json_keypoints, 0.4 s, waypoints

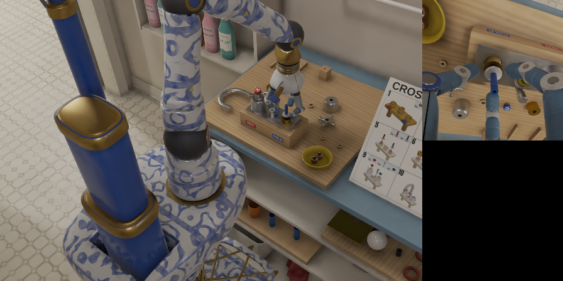R 387 -64 872, 3 4 -100, 29 96 5, 39, tips 0 -27 147, 23 13 147, -25 14 147. Base. Camera -485 -652 1799, 49 52 -70, 65 -76 -10
{"arm": {"points": [382.5, -69.3, 992.0, 378.0, -92.5, 870.7, 395.0, -36.3, 873.6], "thumb": [0.0, -27.2, 146.7], "index": [22.8, 13.4, 147.0], "middle": [-24.7, 14.1, 146.8]}, "base": [0.0, 0.0, 0.000]}

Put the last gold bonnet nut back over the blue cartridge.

{"arm": {"points": [382.3, -69.1, 992.0, 375.2, -101.8, 870.3, 397.9, -27.0, 874.0], "thumb": [0.0, -36.7, 146.7], "index": [32.3, 18.1, 147.0], "middle": [-31.4, 17.8, 146.8]}, "base": [0.0, -0.1, -0.001]}
